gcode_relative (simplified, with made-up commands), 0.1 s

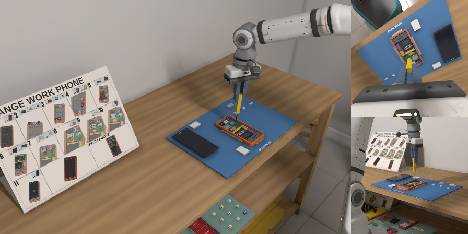R 588 -45 152, 0 0 -100, 67 74 0, 13. Camera 306 948 775, 39 -72 -58, -88 -47 0

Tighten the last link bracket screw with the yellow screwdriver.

G91 G1 X-0.1 Y-0.9 Z-1.4 A0.0 B0.0 C6.1 S6.5
